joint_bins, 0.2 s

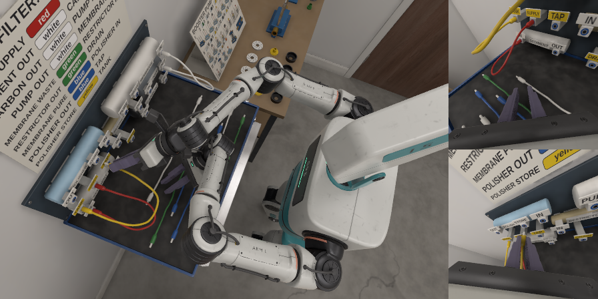R joints 103 -3 -88 67 62 -55 -82, 648 181 222, 70 44 -56, 0 -79 -62, 12. L joints 109 12 -115 102 71 -98 -47, 525 147 53, 50 51 -71, 71 -71 -1, 24. Torso joints 392. Base. Camera 342 349 1030, 5 -38 -92, -93 -36 10

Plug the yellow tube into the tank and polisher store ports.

128 128 128 128 128 128 128 0 126 126 128 124 127 128 129 59 128 128 128 128
